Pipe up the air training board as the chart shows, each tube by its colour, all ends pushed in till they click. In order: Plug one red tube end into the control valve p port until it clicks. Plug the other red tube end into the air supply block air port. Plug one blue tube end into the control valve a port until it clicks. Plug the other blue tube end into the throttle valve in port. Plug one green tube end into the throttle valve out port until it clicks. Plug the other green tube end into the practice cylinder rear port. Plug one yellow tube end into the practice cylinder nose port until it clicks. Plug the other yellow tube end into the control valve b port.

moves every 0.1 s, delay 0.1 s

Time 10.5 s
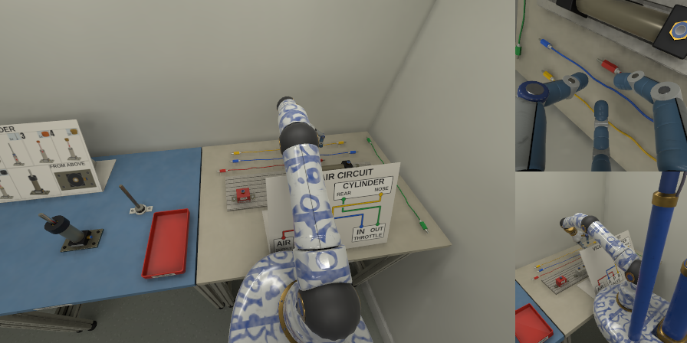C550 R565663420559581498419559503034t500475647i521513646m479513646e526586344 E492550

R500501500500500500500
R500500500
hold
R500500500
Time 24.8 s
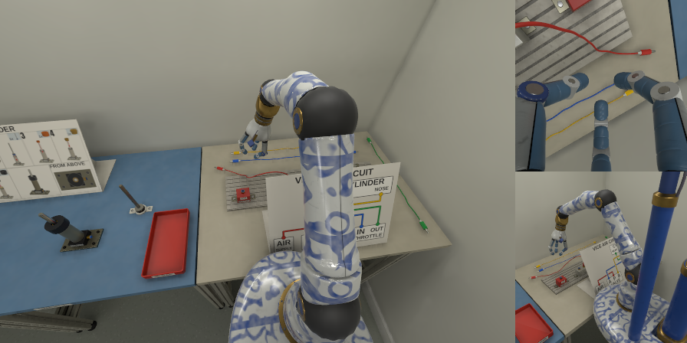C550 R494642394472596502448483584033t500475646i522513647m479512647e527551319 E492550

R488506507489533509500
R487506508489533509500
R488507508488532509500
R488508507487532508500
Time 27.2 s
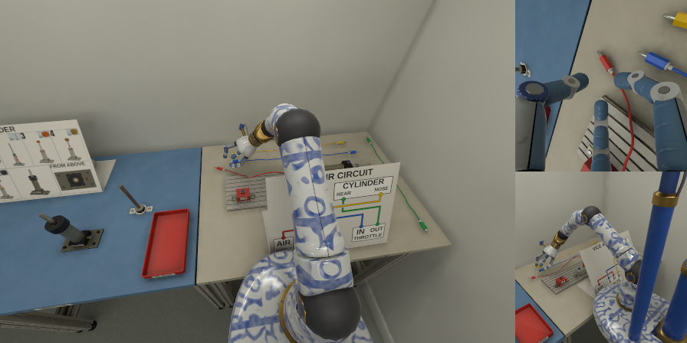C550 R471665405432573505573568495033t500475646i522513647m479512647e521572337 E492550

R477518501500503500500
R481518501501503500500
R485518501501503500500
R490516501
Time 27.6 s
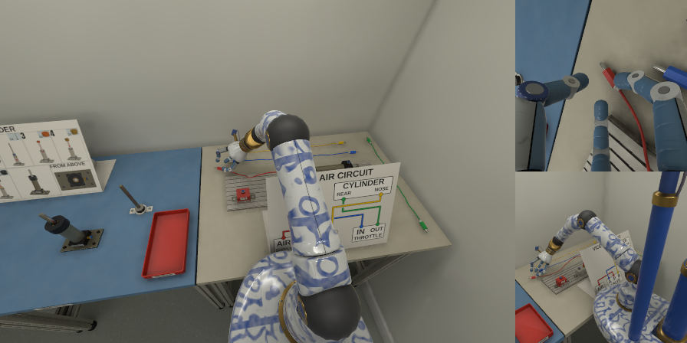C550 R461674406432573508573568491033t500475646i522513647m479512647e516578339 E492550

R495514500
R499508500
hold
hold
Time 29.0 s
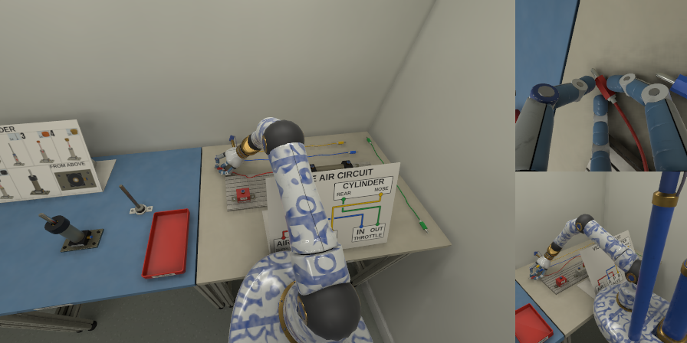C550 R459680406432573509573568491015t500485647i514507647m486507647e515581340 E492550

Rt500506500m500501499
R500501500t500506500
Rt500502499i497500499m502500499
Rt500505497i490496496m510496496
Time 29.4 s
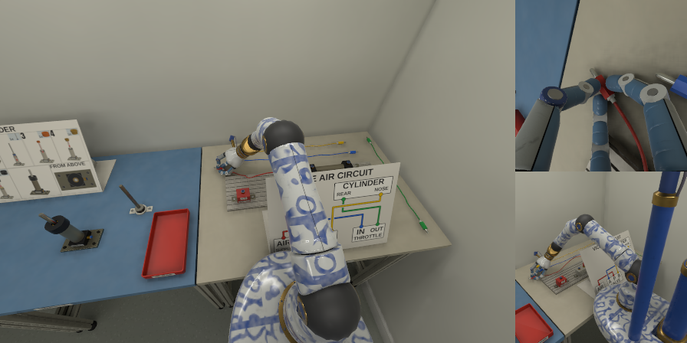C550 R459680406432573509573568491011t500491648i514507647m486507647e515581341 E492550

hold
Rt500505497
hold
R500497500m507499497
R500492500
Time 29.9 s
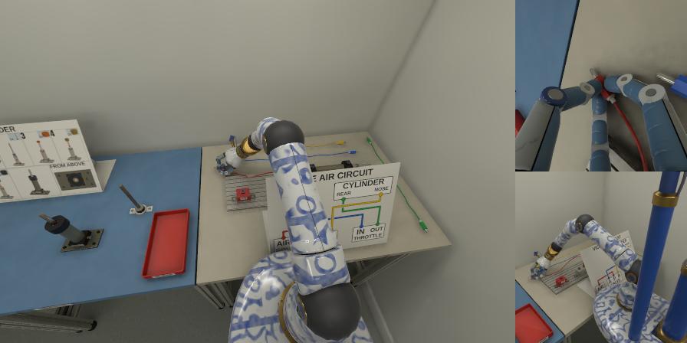C550 R459680406432573509573568491006t500493646i513505647m488504646e516581340 E492550

R500487500m507499498
R500483500t500503499m507498497
R500479499i492497496m509497496
R500478500t500504498i490496495m510496495
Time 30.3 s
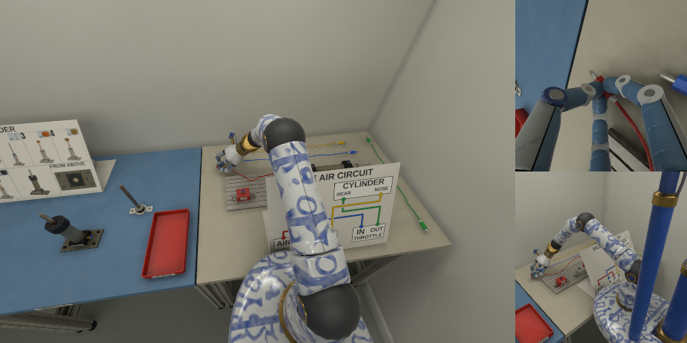C550 R459676406432573509573568491003t500495645i511505646m489504646e516578339 E492550

R500486500t500505497i489496494m511496494
Rt500506497i488495494m512495494
Rt500506497i487495493m513495493
Rt500507496i486494492m514494492
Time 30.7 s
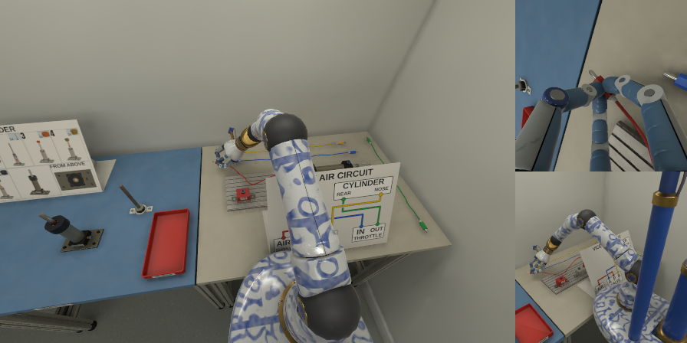C550 R459670406432573509573568491002t500496644i511504646m490504646e516575337 E492550

Ri485494491m515494491
Rt500508495i484493490m516493490
R501496499500500498500t500509495i483493490m517493490
R502486496501499493500t500509494i482492489m517492489
R504476492503498485500t500510494i481491488m518491488
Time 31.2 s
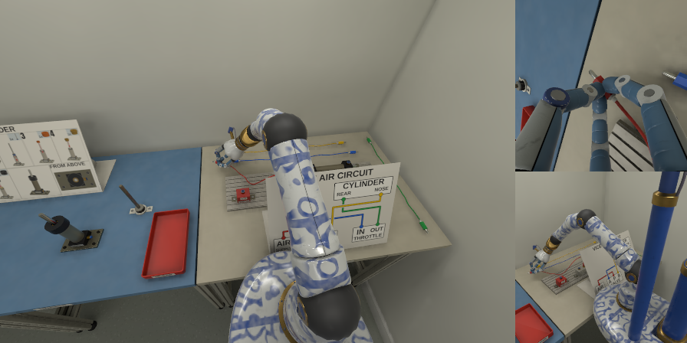C550 R459669406434575509574566491001t500497644i511504646m490504646e515574336 E492550

R508469485505496477500i481491487m519491487
R512467480505495471500t500510494e463470459
R513470479505494468500
R513474479504494467500
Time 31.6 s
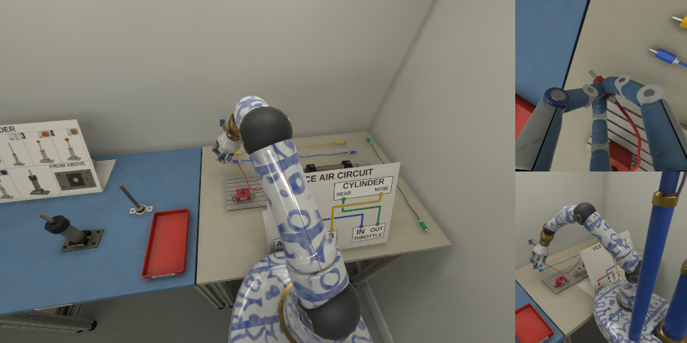C550 R464656399463592512593537500001t500497644i511504646m490504646e505562324 E492550

R514477478503494466500
R514480478503493466500
R514482477502493466500
R515484476501494465500
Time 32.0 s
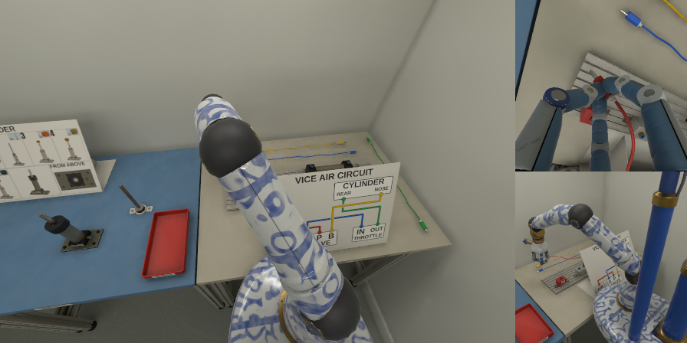C550 R472647390508598515599490511001t500497644i511504646m490504646e491557308 E492550

R517486475500494465500
R518489473499495467500
R519493471498496469500
R518501474498496472500
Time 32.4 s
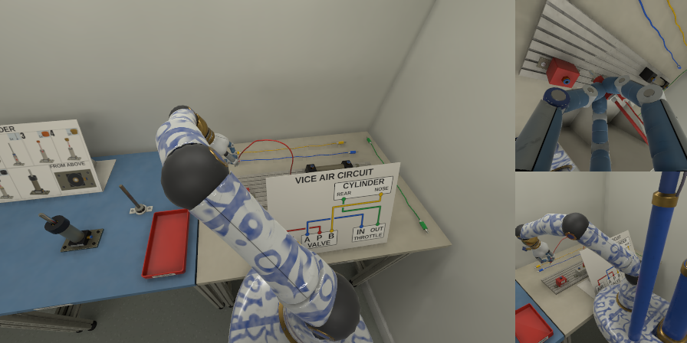C550 R481641379551584518582446519001t500497644i511504646m490504646e479561297 E492550

R514511481498497477500
R508514488498499485500
R504509495499500492500
Rt500506496i486494491m515494491
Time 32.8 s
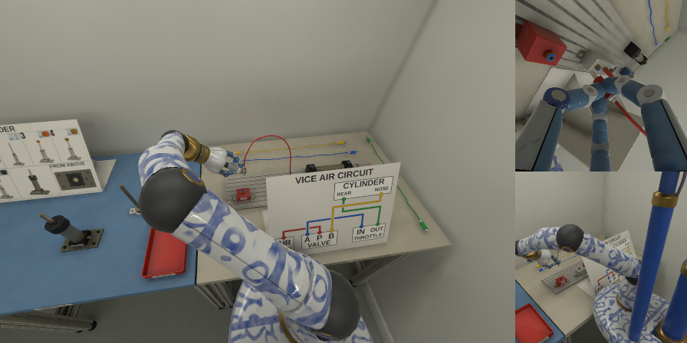C550 R486645371572567518563426524001t500497644i510504646m490504646e470568291 E492550

Rt500505497i487495493m513495493
Rm513495492
Ri487495492
R499506495500500501500
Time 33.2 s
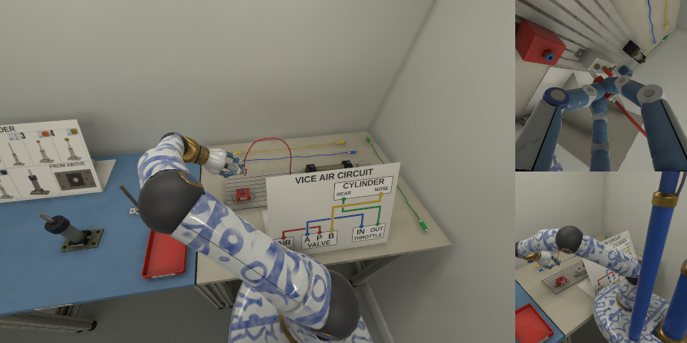C550 R486645372573566518562425524001t500497644i511504646m490504646e469569292 E492550

R497515488500500502500
R495520484500500503500
R495520485500501503500
R497517489500501503500
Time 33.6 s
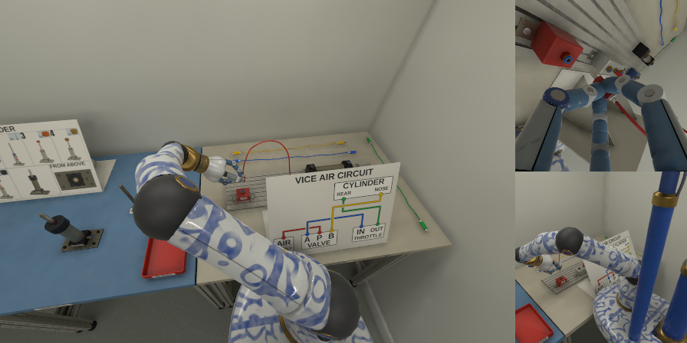C550 R485653366570569518565428523001t500497644i511504646m490504646e468569289 E492550

R499513494499501503500
R500508498
R500503500500500501500
hold
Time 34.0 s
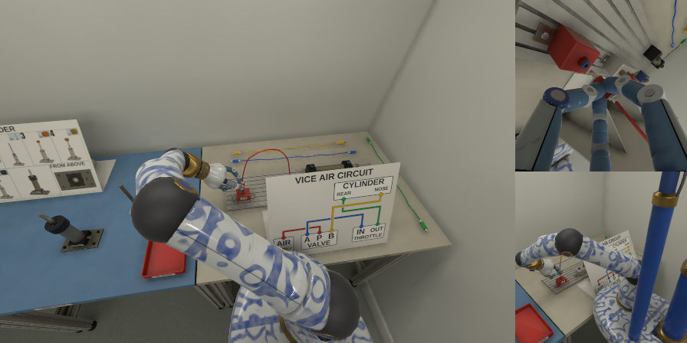C550 R484657364569571517567429523001t500497644i511504646m489504646e468570289 E492550

R500499500500500501500
hold
hold
hold
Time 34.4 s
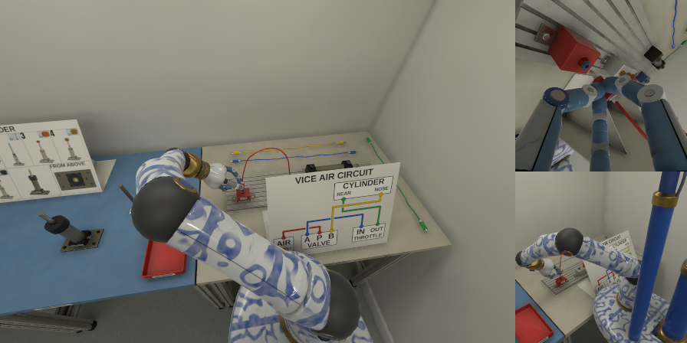C550 R484656364568571517568430523001t500497644i511504646m489504645e468569289 E492550

hold
R499503500500500501500
R499505501500500502500
R501505500
R502505499
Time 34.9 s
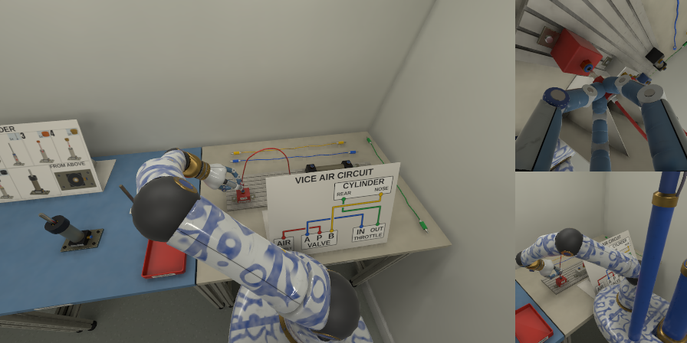C550 R484658364567572517569431523001t500497644i511504646m489504645e468570289 E492550

R502505499
R502505500
R501505500
R500505500
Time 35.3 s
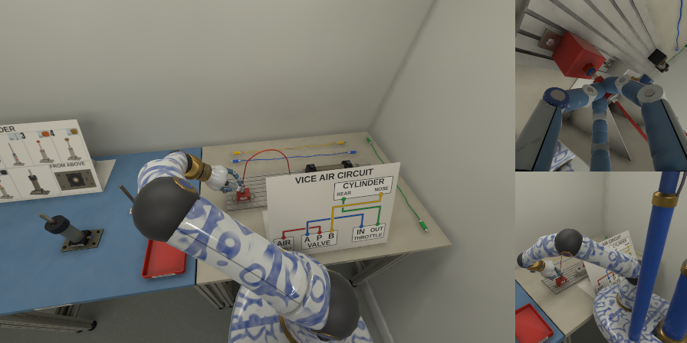C550 R485660364567572517569431523001t500497644i511504646m489504645e467570289 E492550

R499506500t500507496i485493491m515493491
R499506500t500508495i483491489m517491489
Rt500509495i481490488m519490488
R500502500
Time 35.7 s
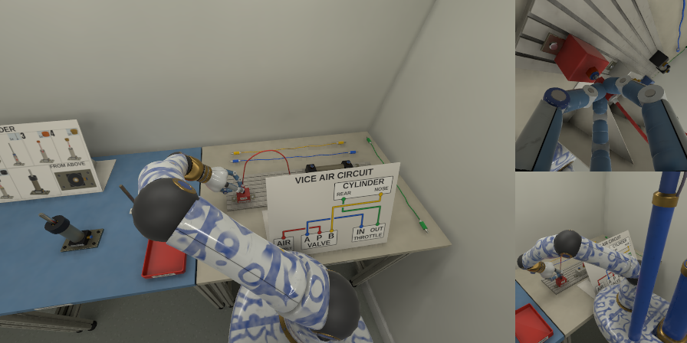C550 R484662364567572517569431523001t500498643i511505646m489505645e467572290 E492550

R501502500
hold
hold
R501501500t500507495i482490488m518491488
R501500500500500502500t500499498i489495493m511495493
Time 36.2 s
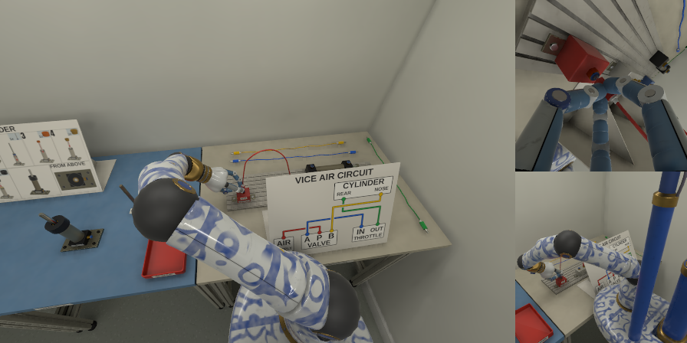C550 R484662364567572517569431523001t500499643i511505646m489505646e467572290 E492550

R502498500499500507500t500487502i501501499m499502499
R503496501496500514500t500482503i507506501m493506501
R505493501494500522500t500484504i508507502m492507502
R507491502493500528500t500492502i508507502m492507502
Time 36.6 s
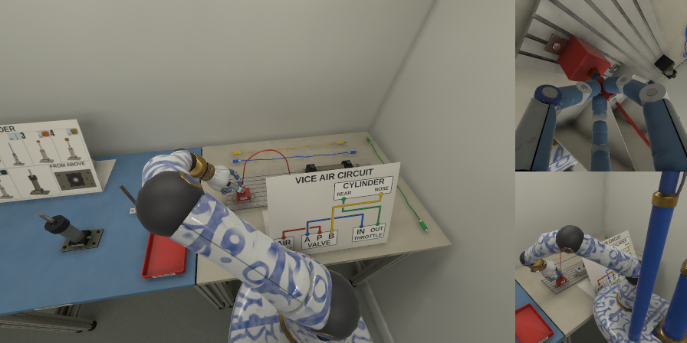C550 R485661364559579515575439525011t500487645i513506645m488505645e471566291 E492550

R507489502492500531500i504503501
R507487502492500531500i501500500m499501500
R506487502493500527500i499499500m501499500
R505489502494500521500
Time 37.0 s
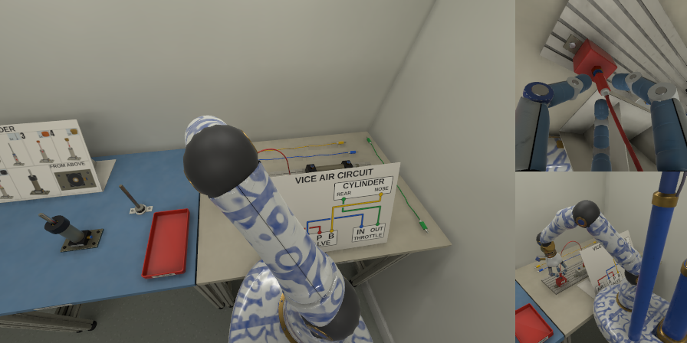C550 R486658365520598505593479529028t500479647i520511647m480512647e492550297 E492550

R502493501497500513500
hold
hold
hold
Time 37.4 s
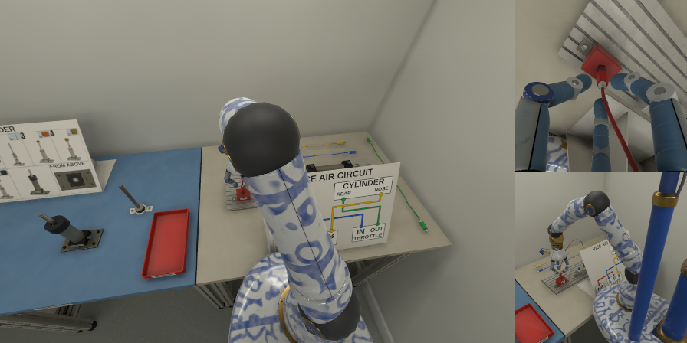C550 R487655365500600501595499530026t500479647i519511647m482511647e502545299 E492550

hold
hold
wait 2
R501500501t500505500i496498500m504498500
R502501502499500500500i495497500m504497500
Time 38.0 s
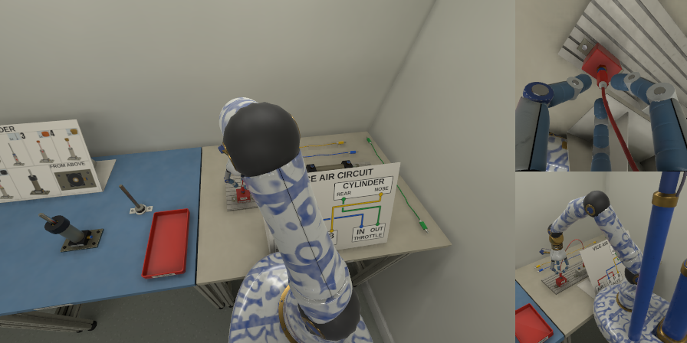C550 R487655365500600501595500530026t500479647i519511647m482511647e502545300 E492550

Rt500506500i495497500m504497500
Rt500506500i495497500m505497500
Rt500506500i495497500m505497500
R500501500t500506500i495497500m505497500
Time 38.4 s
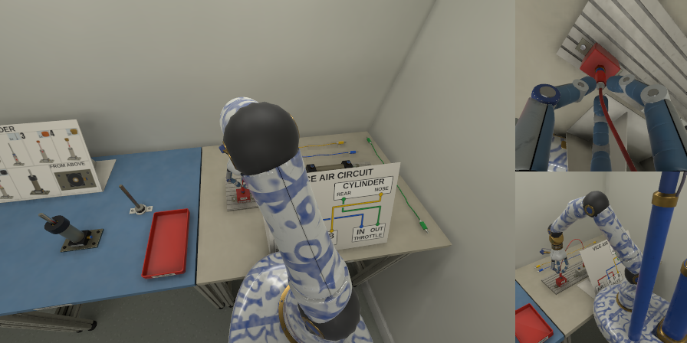C550 R487655365500600500595500530012t500487647i512507647m487507647e502546300 E492550

Rt500506500i495497500m505497500
R500502500t500506500i494497500m505497500
R500503499t500501499i494497499
R500506499t500503498i497498498m503498498
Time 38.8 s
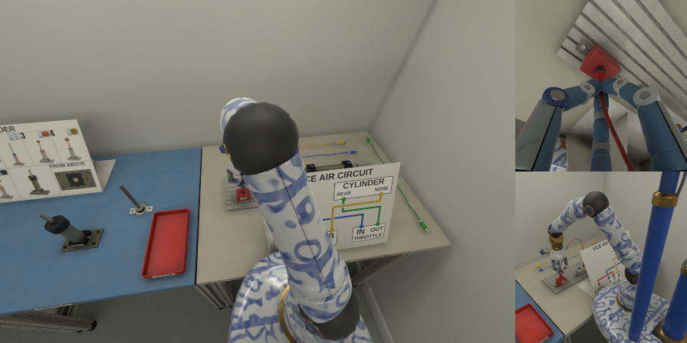C550 R487655365500600500595500530002t500492648i508505648m491506648e502546301 E492550

R500509500t500510495i489494493m511493493
R500510500t500516492i482490488m519489488
R500510500t500519490i478487484m523486484
R501512500m523486484
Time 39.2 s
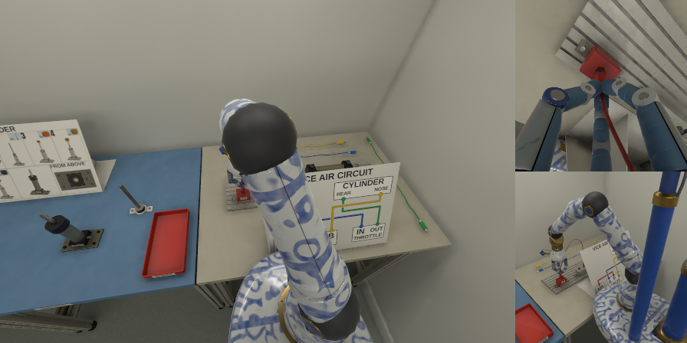C550 R487657366500600500595500530000t500494647i507504647m491506647e501547302 E492550

R501512500
R501510499
hold
hold
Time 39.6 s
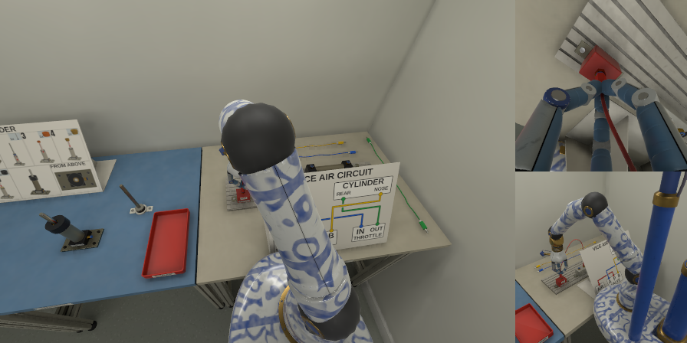C550 R487658366500600500595500530000t500494647i506504647m491506647e501547302 E492550

R501506499t500514492i482489487m520487487
R501500499t500501496i495497494m507495493
R501488499t500487500i509505499m492503499
R501472500t500482500i515509500m487507499
R500451500t500483501i516510501m485509501
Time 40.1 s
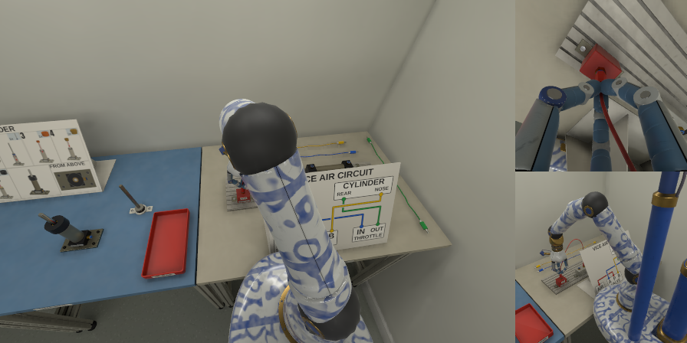C550 R487656365500600500595500530003t500490645i508504645m491505645e502546300 E492550

R501440501500501501500t500492500i509506501m492505501
R503443510500503505500i503502501
R506454523500505511500
R509483541499507516500
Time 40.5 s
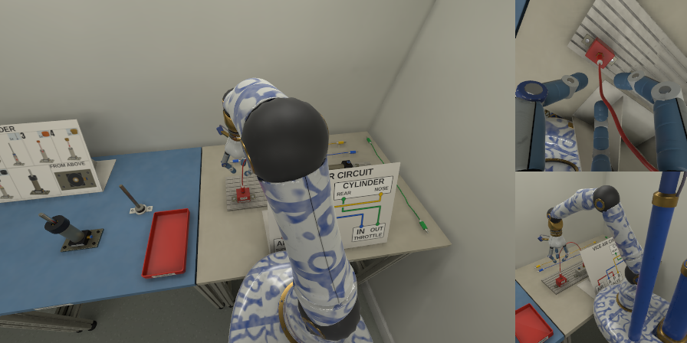C550 R487633367496600501596503528034t500475646i522513646m478513646e510540294 E492550

R511512554499509519500
R511529559499510521500
R512535558499511523500
R511540555498511524500
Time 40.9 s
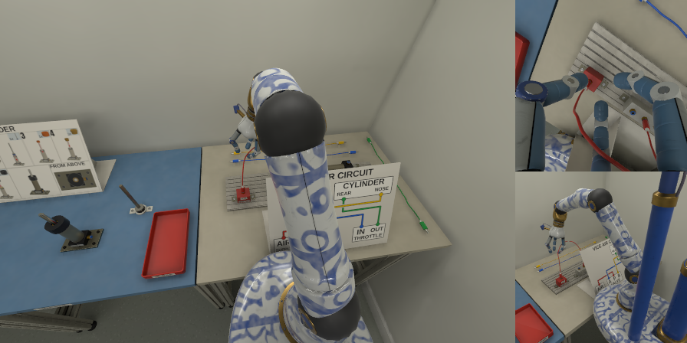C550 R490634388471596501595529516034t500475646i522512647m478513646e512547310 E492550

R509544553498510523500
R506544546498509520500
R503543538498507517500
R499538527499505513500e514544529
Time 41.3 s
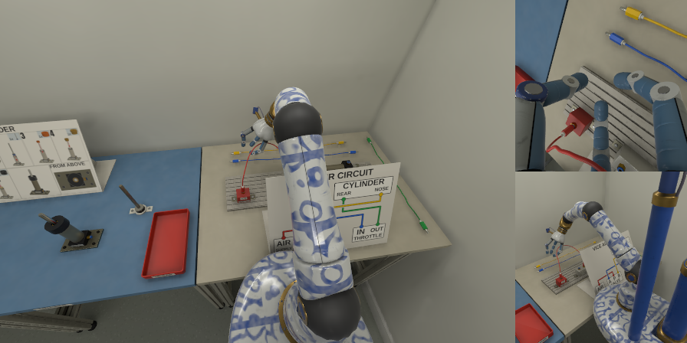C550 R493653412441580502580559499034t500475646i522512647m478513646e524573338 E492550

R497531517500504510500
R497519508
R500507503
hold
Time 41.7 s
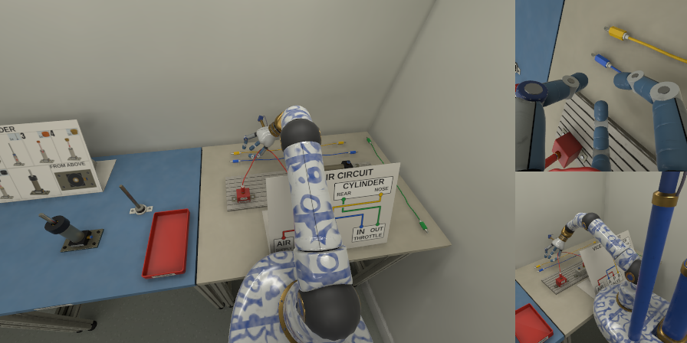C550 R491664418432573504573568495034t500475646i522512647m478513646e526582343 E492550

hold
R490506501
R480512501
R475516502
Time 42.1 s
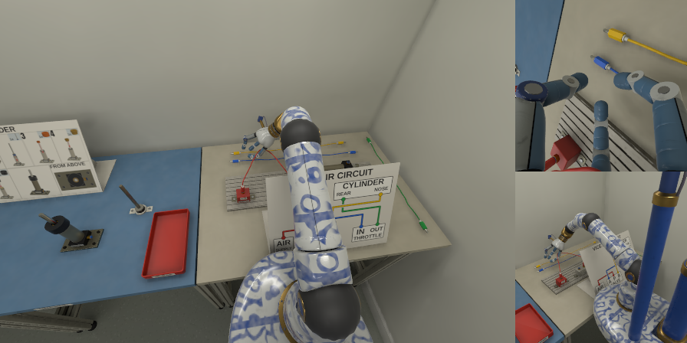C550 R490665418432573505573568495034t500475646i522512647m478513646e525583343 E492550

R475518501m501499501
R477518501
R481518502m501499500
R487517502
